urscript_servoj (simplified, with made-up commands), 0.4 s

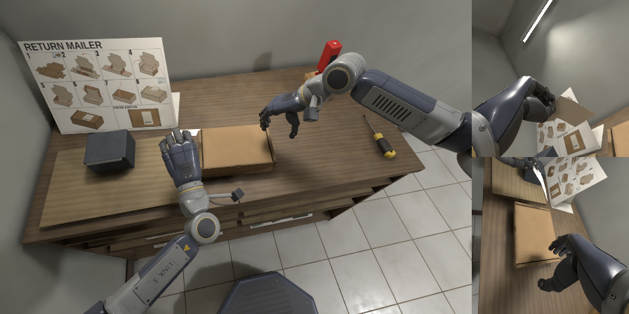R joints 25 83 -83 63 90 -64 -14, 607 -74 970, -12 -6 -99, 63 77 -12, 68, tips 14 5 124, 21 89 125, 4 88 126, -12 89 122, -28 91 109. L joints 58 51 -111 98 -67 -64 106, 600 199 1017, 92 18 -35, -36 2 -93, 0, tips 14 -44 123, 23 -52 125, 4 -55 125, -12 -45 120, -27 -50 109. Torso joints 594. Base. Camera 260 133 1473, 48 -11 -87, -20 -98 2
right: servoj([0.4412, 1.4436, -1.4563, 1.1015, 1.5777, -1.1131, -0.2489])
right: rq_move(74)
right: set_thumb([0.014, 0.005, 0.124])
right: set_index([0.021, 0.089, 0.125])
right: set_middle([0.004, 0.088, 0.126])
right: set_ring([-0.012, 0.089, 0.122])
right: set_little([-0.028, 0.091, 0.109])
left: servoj([1.0127, 0.8817, -1.9299, 1.7032, -1.1691, -1.1216, 1.8449])
left: rq_move(255)
left: set_thumb([0.014, -0.044, 0.123])
left: set_index([0.023, -0.052, 0.125])
left: set_middle([0.004, -0.055, 0.125])
left: set_ring([-0.012, -0.045, 0.120])
left: set_little([-0.027, -0.050, 0.109])
set_torso([0.594])
set_base([0.000, 0.000, 0.0000])

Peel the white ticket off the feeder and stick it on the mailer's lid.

right: rq_move(73)
right: set_thumb([0.015, 0.006, 0.124])
right: set_index([0.021, 0.090, 0.125])
left: servoj([0.6676, 0.7529, -1.8073, 1.5781, -1.2478, -1.2795, 1.7730])
left: set_thumb([0.015, -0.064, 0.114])
left: set_index([0.020, -0.040, 0.119])
left: set_middle([0.005, -0.046, 0.120])
set_base([0.000, 0.000, -0.0005])
